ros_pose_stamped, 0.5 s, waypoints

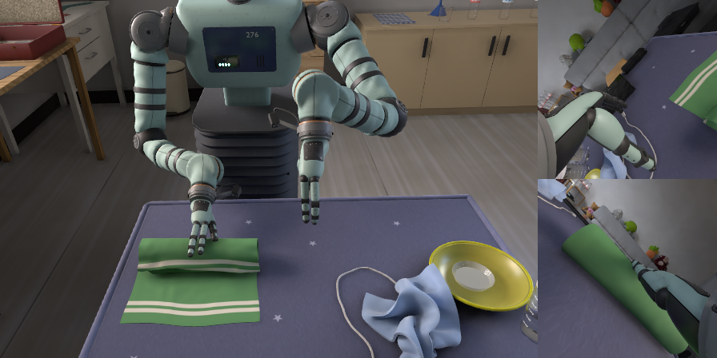R 552 -63 681, 47 0 -88, 88 0 47, 23, tips 46 88 61, 22 119 83, 4 129 85. L 616 162 861, 2 0 -100, -100 0 -2, 81, tips 13 11 103, 18 -89 104, 3 -90 105. Base. Camera 1252 126 1317, -84 -5 -54, -4 100 -3
right_pose: {position: {x: 0.5518, y: -0.0633, z: 0.6807}, orientation: {x: 0.685, y: 0.686, z: 0.171, w: 0.173}}
right_gripper: {position: 0.0234}
right_thumb: {thumb_x: 0.0460, thumb_y: 0.0883, thumb_z: 0.0610}
right_index: {index_x: 0.0222, index_y: 0.1194, index_z: 0.0829}
right_middle: {middle_x: 0.0037, middle_y: 0.1291, middle_z: 0.0852}
left_pose: {position: {x: 0.6163, y: 0.1620, z: 0.8615}, orientation: {x: -0.708, y: 0.706, z: -0.009, w: 0.006}}
left_gripper: {position: 0.0806}
left_thumb: {thumb_x: 0.0127, thumb_y: 0.0109, thumb_z: 0.1030}
left_index: {index_x: 0.0179, index_y: -0.0888, index_z: 0.1043}
left_middle: {middle_x: 0.0031, middle_y: -0.0897, middle_z: 0.1053}
base: {forward: 0.0000, left: 0.0000, turn_left: 0.000}

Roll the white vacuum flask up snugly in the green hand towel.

right_pose: {position: {x: 0.6311, y: -0.0632, z: 0.6794}, orientation: {x: 0.685, y: 0.687, z: 0.170, w: 0.173}}
right_gripper: {position: 0.0255}
right_thumb: {thumb_x: 0.0471, thumb_y: 0.0874, thumb_z: 0.0629}
right_index: {index_x: 0.0222, index_y: 0.1204, index_z: 0.0819}
right_middle: {middle_x: 0.0037, middle_y: 0.1290, middle_z: 0.0853}
left_pose: {position: {x: 0.6164, y: 0.1621, z: 0.8613}, orientation: {x: -0.708, y: 0.706, z: -0.008, w: 0.006}}
left_thumb: {thumb_x: 0.0127, thumb_y: 0.0110, thumb_z: 0.1029}
left_index: {index_x: 0.0178, index_y: -0.0888, index_z: 0.1044}
left_middle: {middle_x: 0.0032, middle_y: -0.0901, middle_z: 0.1052}
base: {forward: 0.0001, left: 0.0000, turn_left: 0.000}
